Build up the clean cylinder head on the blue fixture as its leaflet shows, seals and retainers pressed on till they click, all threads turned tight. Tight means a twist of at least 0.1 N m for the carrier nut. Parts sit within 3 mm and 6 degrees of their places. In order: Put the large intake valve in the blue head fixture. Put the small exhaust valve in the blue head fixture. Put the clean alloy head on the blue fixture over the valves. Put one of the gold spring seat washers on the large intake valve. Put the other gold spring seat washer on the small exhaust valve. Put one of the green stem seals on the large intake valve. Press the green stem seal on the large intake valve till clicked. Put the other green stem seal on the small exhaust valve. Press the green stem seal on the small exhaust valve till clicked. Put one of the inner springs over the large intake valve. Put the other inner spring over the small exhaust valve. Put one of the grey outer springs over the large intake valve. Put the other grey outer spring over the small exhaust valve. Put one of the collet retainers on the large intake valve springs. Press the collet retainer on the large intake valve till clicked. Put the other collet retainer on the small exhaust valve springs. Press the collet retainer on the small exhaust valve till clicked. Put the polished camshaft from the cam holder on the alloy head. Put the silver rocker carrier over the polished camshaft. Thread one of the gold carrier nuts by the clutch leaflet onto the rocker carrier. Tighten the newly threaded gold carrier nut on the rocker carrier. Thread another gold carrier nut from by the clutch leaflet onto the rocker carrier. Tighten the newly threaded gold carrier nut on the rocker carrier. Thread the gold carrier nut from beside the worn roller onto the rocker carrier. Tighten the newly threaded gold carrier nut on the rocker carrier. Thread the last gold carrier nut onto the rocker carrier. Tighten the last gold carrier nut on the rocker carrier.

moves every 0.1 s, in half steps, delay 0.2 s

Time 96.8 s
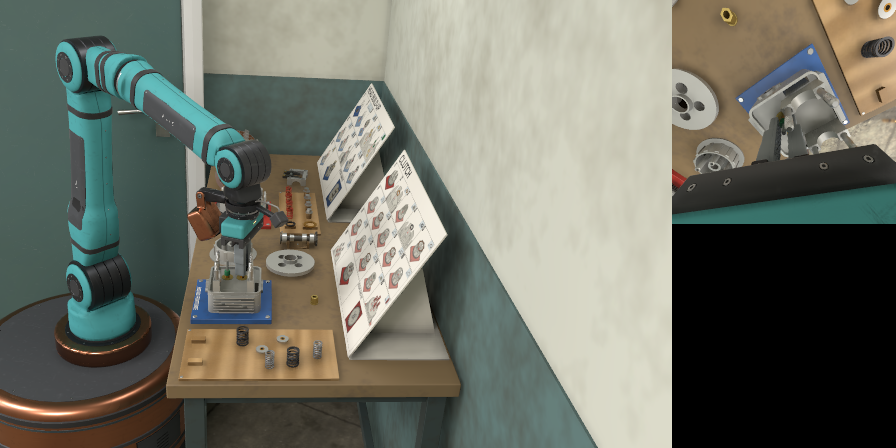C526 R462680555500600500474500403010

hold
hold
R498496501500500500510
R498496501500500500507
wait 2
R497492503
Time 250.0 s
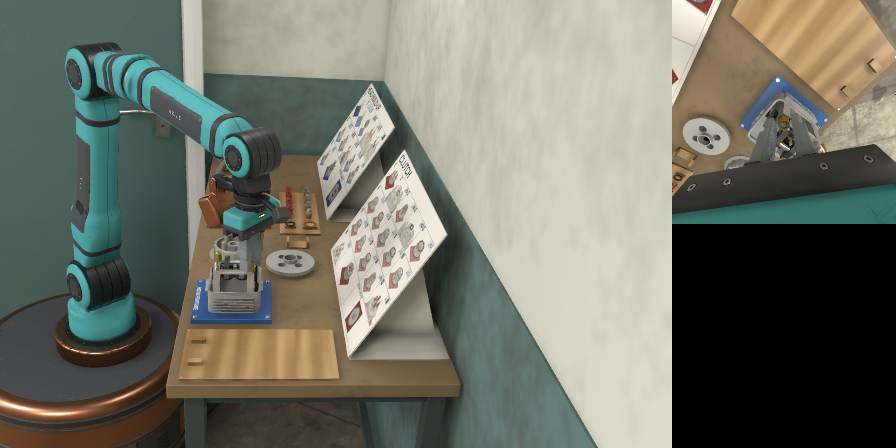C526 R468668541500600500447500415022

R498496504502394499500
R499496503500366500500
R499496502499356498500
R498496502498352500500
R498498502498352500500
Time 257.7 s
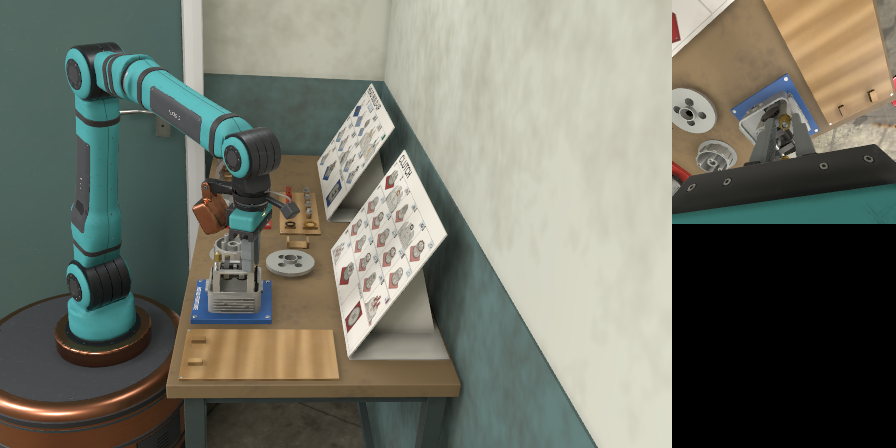C526 R468668541500600501497501400022

R499498502500352500500
R499498502500352500500
R497496500498352499500
R496496501499352498500
R496496502499352498500
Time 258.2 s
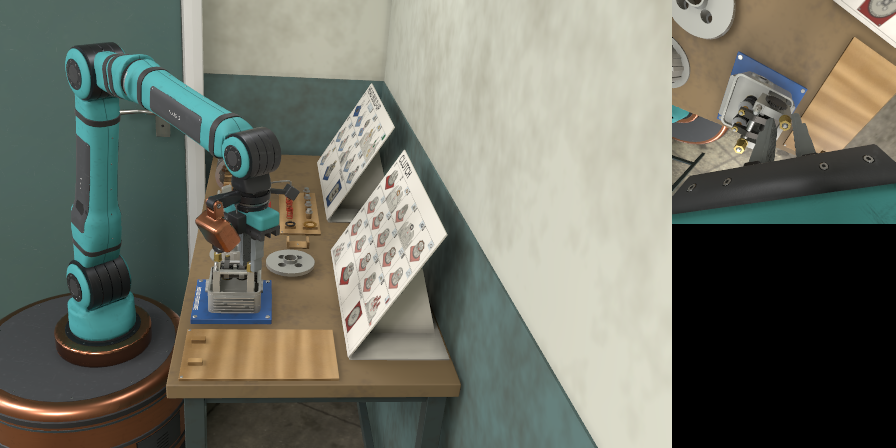C526 R468668541500600500585500447022

R497496503498352500500
R498498502498350500500
R498498502498350500500
R497498501500352500500
R497496501500352500500
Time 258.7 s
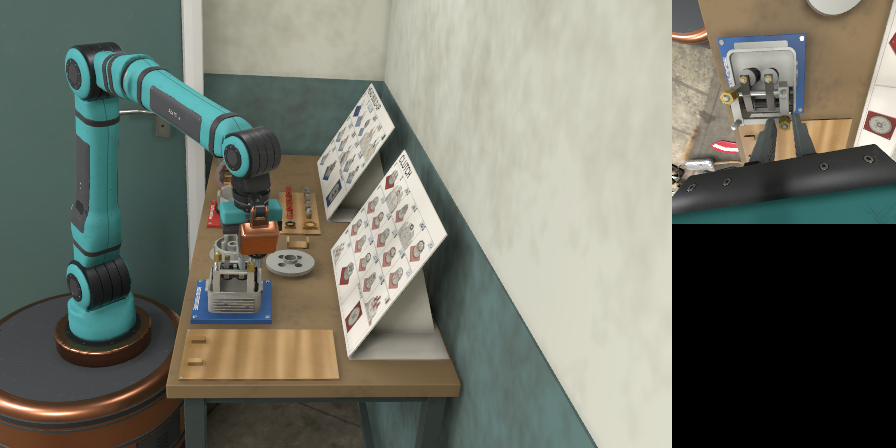C526 R468668541500600500588500547022

R499496501500352500500
R498496501500352500500
R498498501500352500500
R498498500500366500500
R498498502500406500500
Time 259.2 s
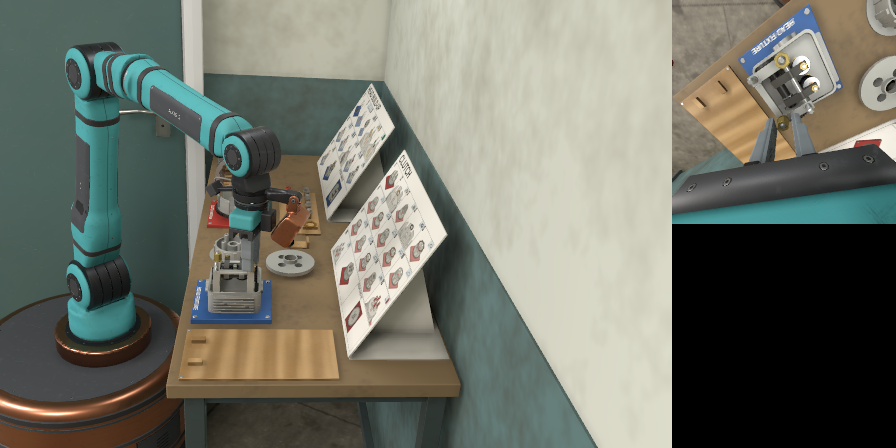C526 R468668541500600499503501600022

hold
hold
hold
hold
R497496501500500500478
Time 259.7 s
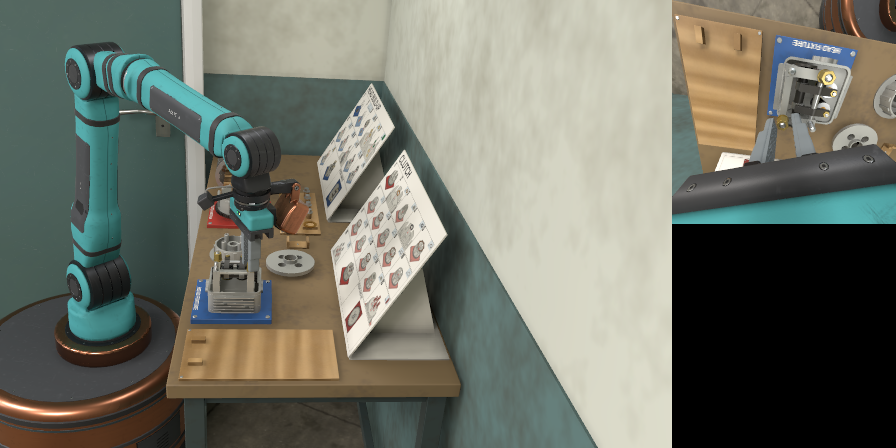C526 R468668541500600499453501589022

hold
hold
hold
R495496504501502498500
R495496504501534498500
R495496504501578498500
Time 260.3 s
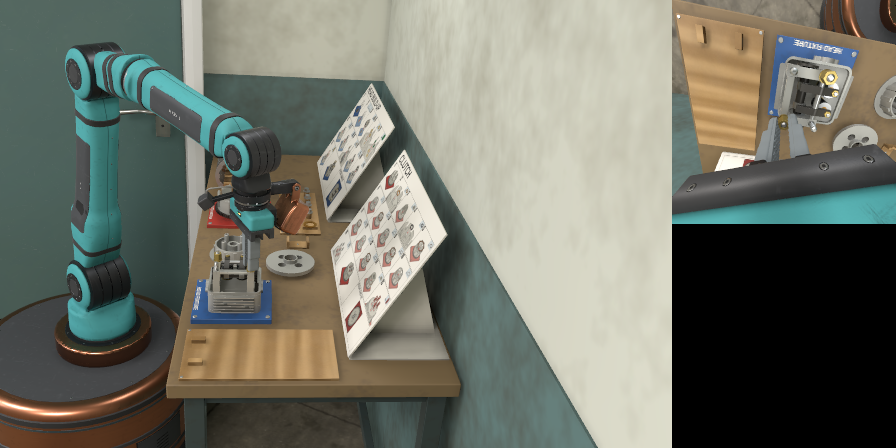C526 R468668541500600499454501589013

R496496505502618501500
R497496503502638501500
R495496503502646500500
R496496504502648500500
R495496503500648500500
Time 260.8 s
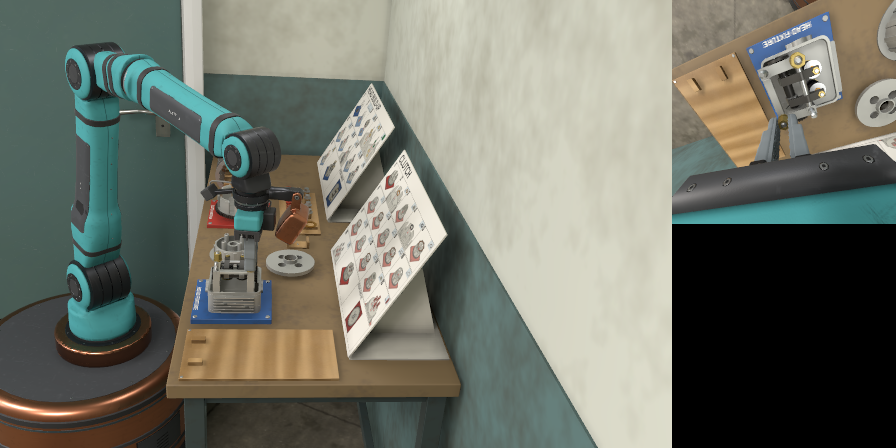C526 R468668541500600500524500597013

R495496504500648500500
R495496504500648500500
R496496505501648498500
R495496504501648498500
R496496505502648501500
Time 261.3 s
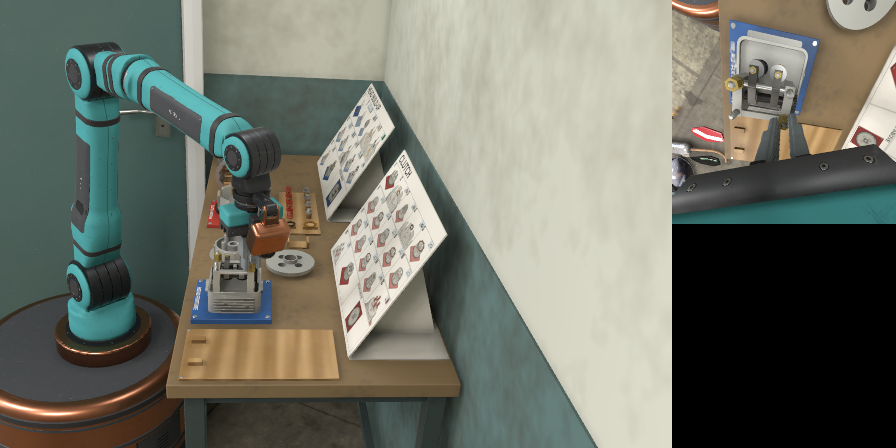C526 R468668541500600499596500529013

R496498504502648500500
R497498504502648500500
R495498504502648499500
R496498505502648499500
R496498504503636500500
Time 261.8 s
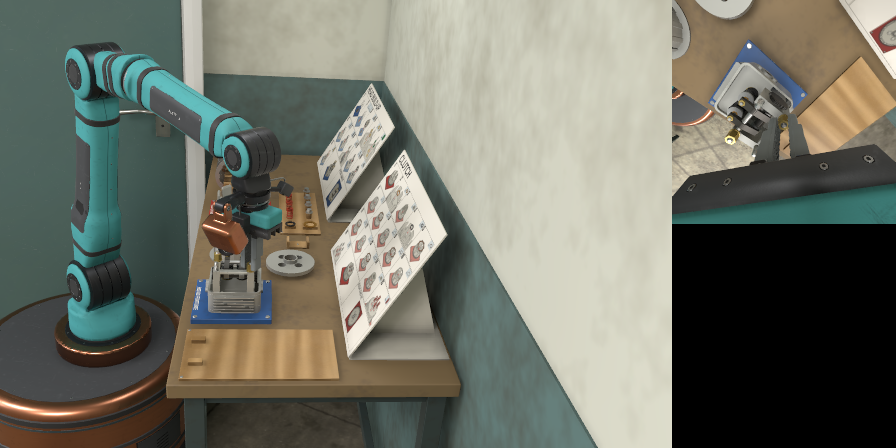C526 R468668541500600499574499433013

R496496505503618500500
R496496505503594499500
R496496505502576501500
R495496503502560500500
R496496504502546500500
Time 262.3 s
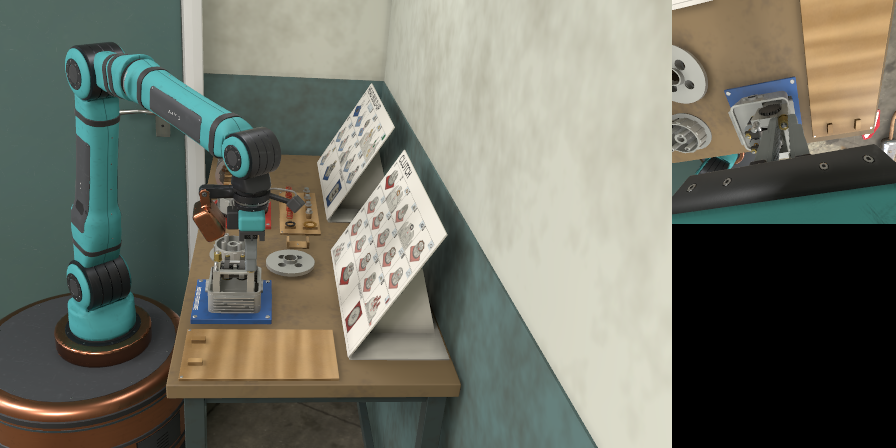C526 R468668541500600499504499400013

R496496504502532500500
hold
hold
R498496502500496500500
hold
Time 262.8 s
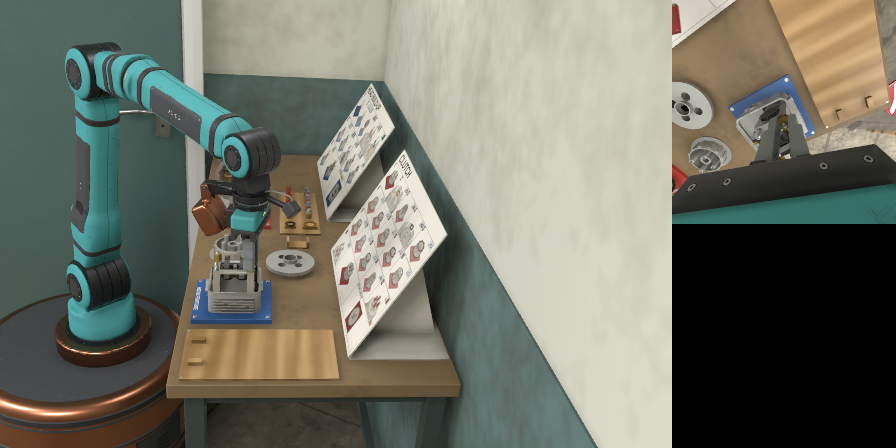C526 R468668541500600500483500401013

hold
hold
hold
R498496502500508500500
R498496502500516500500
R498496502500524500500
